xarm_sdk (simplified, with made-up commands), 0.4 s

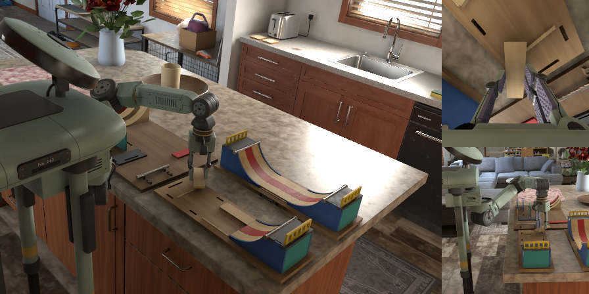R 574 -126 62, 1 0 -100, -70 71 0, 36. Base. Camera -447 -928 837, 73 51 -46, 62 -78 10
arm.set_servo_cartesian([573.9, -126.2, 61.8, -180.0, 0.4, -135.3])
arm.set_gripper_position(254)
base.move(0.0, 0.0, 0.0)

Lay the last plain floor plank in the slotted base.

arm.set_servo_cartesian([524.6, -209.2, 60.7, -179.9, 0.2, -117.8])
arm.set_gripper_position(1)
base.move(-0.1, 0.1, 0.0)
